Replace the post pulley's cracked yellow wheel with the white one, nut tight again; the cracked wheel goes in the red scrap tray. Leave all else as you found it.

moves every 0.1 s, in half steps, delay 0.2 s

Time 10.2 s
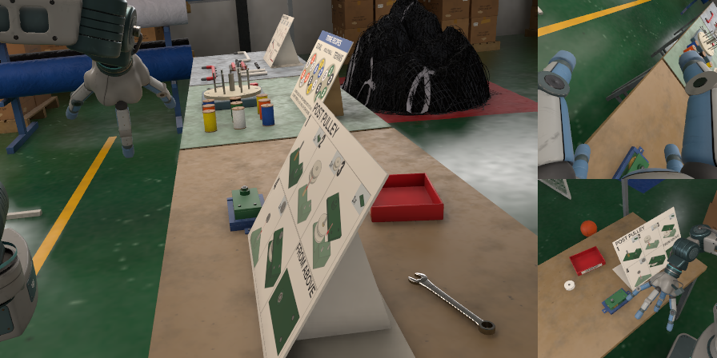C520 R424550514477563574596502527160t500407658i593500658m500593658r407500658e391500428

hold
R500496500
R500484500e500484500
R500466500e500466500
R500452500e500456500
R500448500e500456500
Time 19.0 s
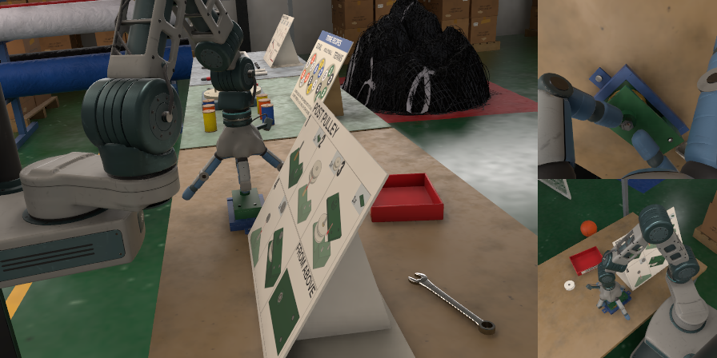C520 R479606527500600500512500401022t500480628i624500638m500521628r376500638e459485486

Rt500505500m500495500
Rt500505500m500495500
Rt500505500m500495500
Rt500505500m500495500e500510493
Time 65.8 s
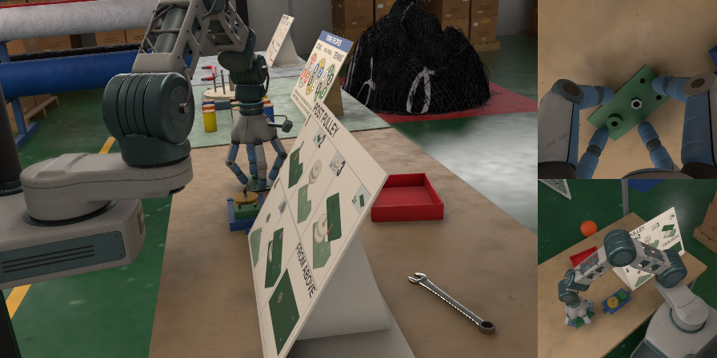C520 R484611569500600500402500479077t500451658i557500657m500547658r445500658e465499516

Rr498500500
R500496500r501500500
R500472500
R500442497
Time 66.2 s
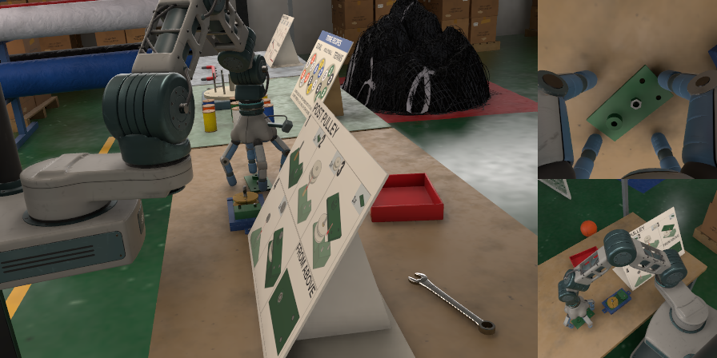C520 R484611568500600500402500479106t500437658i563500657m500562658r435500657e465499516

R499424488500508500500
R497424475500516500500
R495446459500524500500
R492472446500532500500
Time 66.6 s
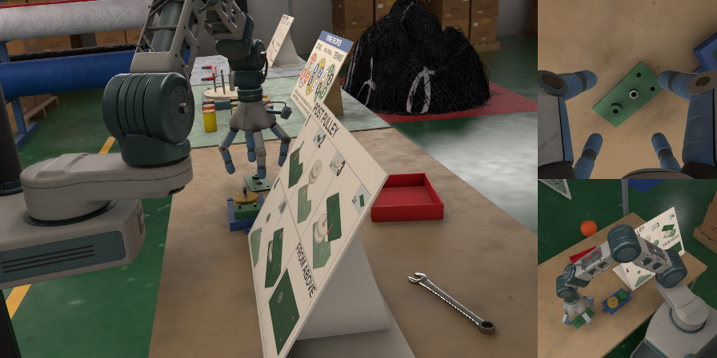C520 R484598567500600500401500483107t500437658i563500657m500563658r436500658e463492509

R492492439498536501500
R492500439498536501500
R492502442498536501500
R490502440498536501500
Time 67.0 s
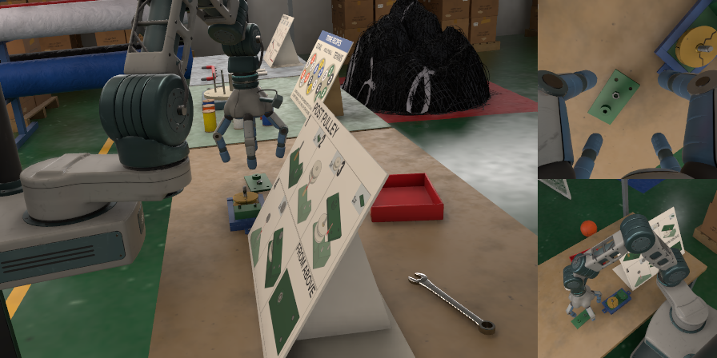C520 R482593556500600500400500506107t500437658i563500657m500563658r436500658e461487498

R490502440500536500500
R492502439500536500500
R492502442498536501500
R493502443498536501500
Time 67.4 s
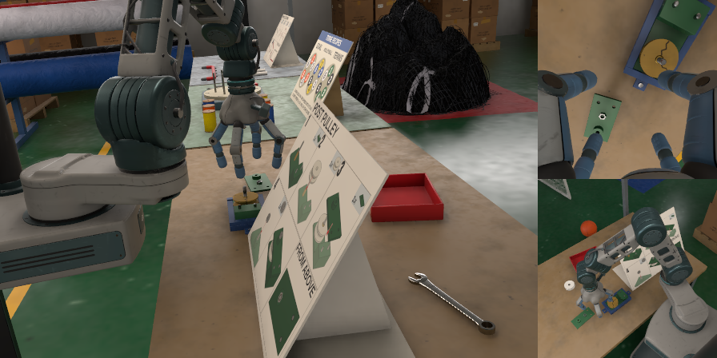C520 R481594543501600500405500532107t500437658i563500657m500563658r436500658e458484489

R494502448500532500500
R493502453500526500500
R495500466498520501500
R496500478498514501500
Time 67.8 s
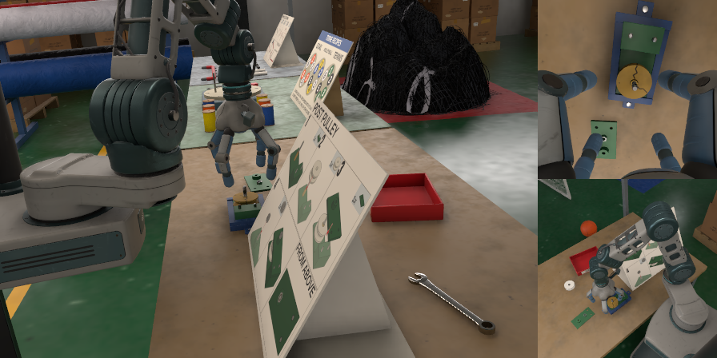C520 R479594531501600500416500555107t500437658i563500657m500563658r436500658e456481481

hold
R499500496
hold
hold
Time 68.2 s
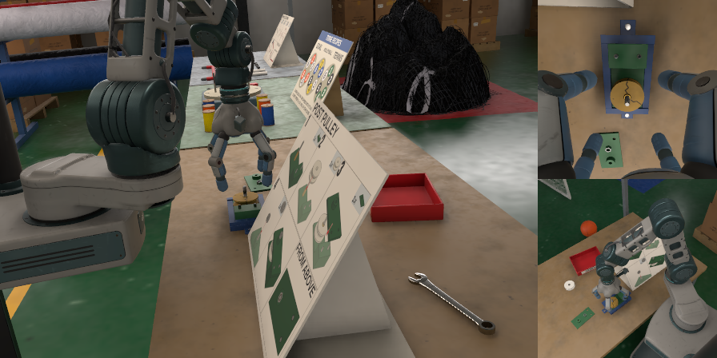C520 R478594527500600500421500562107t500437658i563500657m500563658r436500658e456481478

R500516500t500512500i488500500m500488500r512500500
R500534500
R500542500t500512500i488500500m500488500r512500500
R500540500t500501500i498500500m500498500r502500500
R500534500t500506499i491500499m500491499r509500499
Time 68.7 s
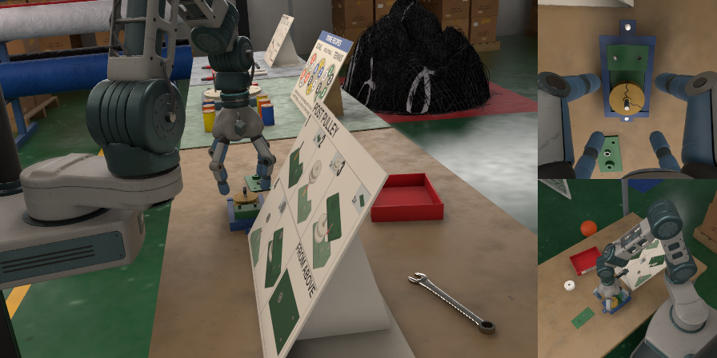C520 R478599527500600499421500561088t500447658i554500658m500554658r445500658e457482482

R500528500t500502500i498500500m500497500r502500500
R500516500t500507499i490500499m500490499r510500499
R500506500t500500501i500500501m500499500r501500500
Rt500505499i492500499m500492499r508500499
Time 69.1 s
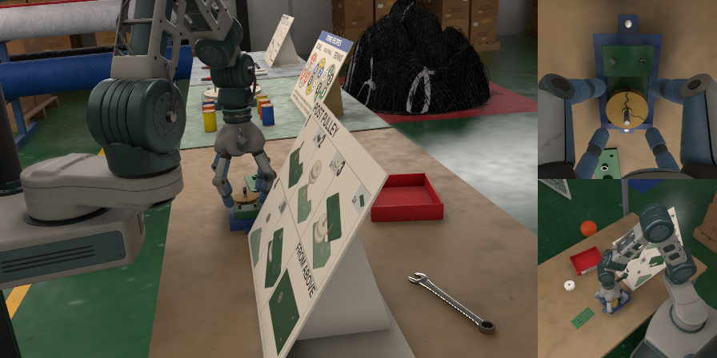C520 R478606527500600499421500561077t500452657i548500657m500547657r451500657e459484486

Rt500499500i502500500m500503500r499500500
Rt500506500i494500500m500495500r505500500
Rt500511501i489500501m500489501r511500501
Ri489500500m500489500
Rt500512500i488500500m500488500r511500500
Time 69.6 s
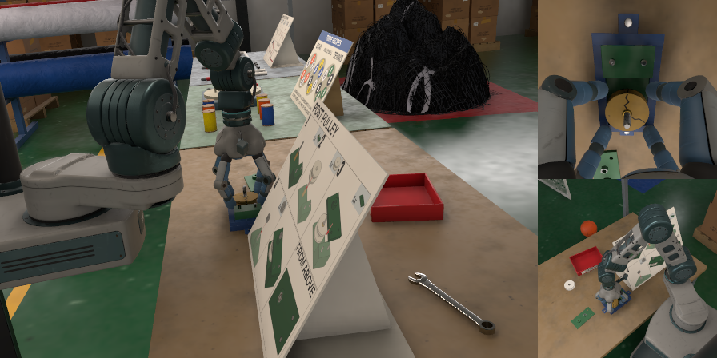C520 R478606527500600500421500561068t500456657i543500657m500543657r457500657e459484486

Ri494500500m500495500r509500500
Rt500505498i493500498m500493498r506500498
Rt500508496i488500495m500487495r512500495
Rt500511495i483500493m500482493r516500493
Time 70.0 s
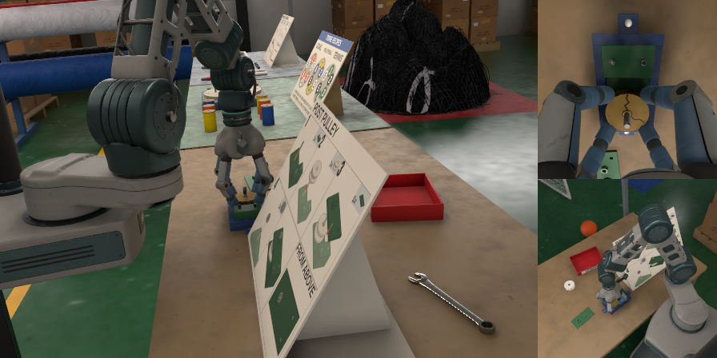C520 R479606527500600500421500561052t500465659i536500659m500536659r465500659e459484486

R500498500
R500482500
R500464500
R500456500
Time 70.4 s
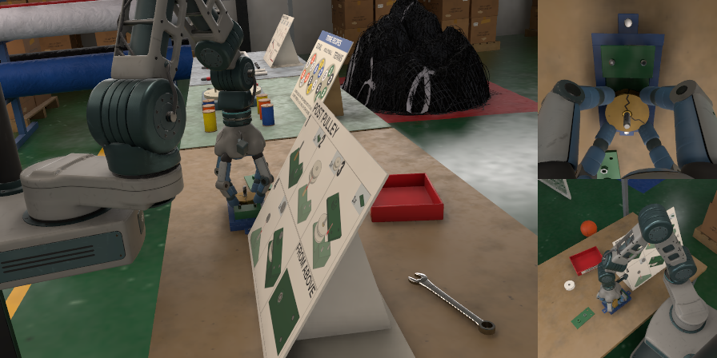C520 R478605527500600500421500561050t500465657i535500658m500535658r465500658e459484485

R502456499
R500462500
R500472500
R500484500
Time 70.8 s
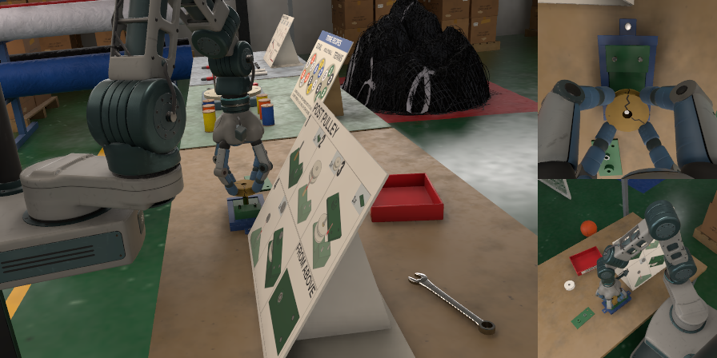C520 R479596527500600500421500561050t500465657i535500658m500535658r465500658e456481479

hold
hold
hold
R516498505504508499500
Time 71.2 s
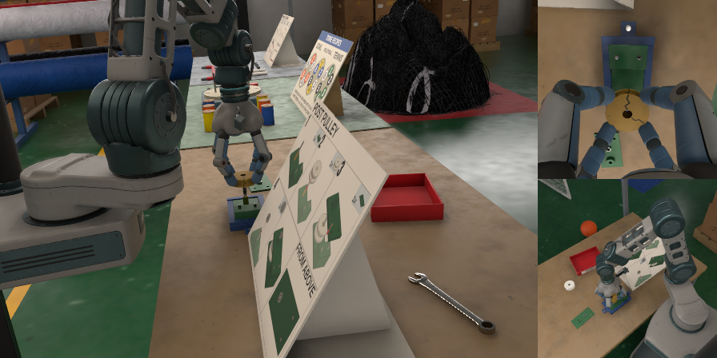C520 R479594527500600500421500561050t500465657i535500658m500535658r465500658e456480478

R536494511508516497500
R553492515511524494500
R563490518512528493500
R571488519514530492500
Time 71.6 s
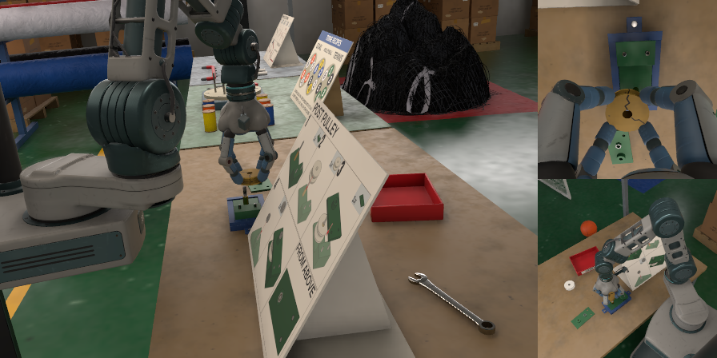C520 R485593529502600504428499569050t500465657i535500658m500535658r465500658e457481478

R574488520516532491500
R573488521516534491500e515514494
R573488521516532491500e518512501
R573488515514532492500e518510501
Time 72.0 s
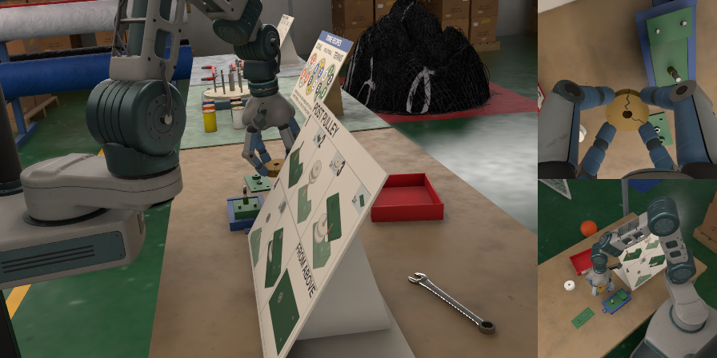C520 R501590534510599513446494584050t500465657i535500658m500535658r465500658e461483478

R577492513515532494500e522508503
R578496502514534495500
R581500495512534493500
R581504492511534494500
